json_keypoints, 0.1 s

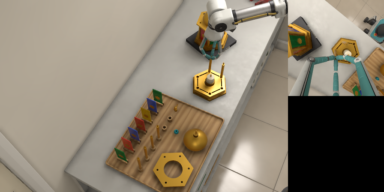R 499 -513 1000, 0 0 -100, 0 100 0, 1, tips 0 -9 199, 5 3 199, -5 3 199. Base. Camera 268 535 2274, 28 -48 -83, -91 -40 -8
{"arm": {"points": [499.1, -513.0, 1120.1, 499.0, -523.3, 1000.1, 499.0, -502.3, 1000.1], "thumb": [0.0, -8.6, 198.8], "index": [5.4, 2.5, 199.1], "middle": [-5.4, 2.6, 199.0]}, "base": [0.0, 0.0, 0.000]}

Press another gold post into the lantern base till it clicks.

{"arm": {"points": [500.4, -515.9, 1109.5, 500.4, -525.4, 989.5, 500.4, -505.4, 989.5], "thumb": [0.0, 1.2, 195.2], "index": [-5.9, -6.9, 193.2], "middle": [5.8, -5.2, 194.0]}, "base": [0.0, -0.1, 0.000]}
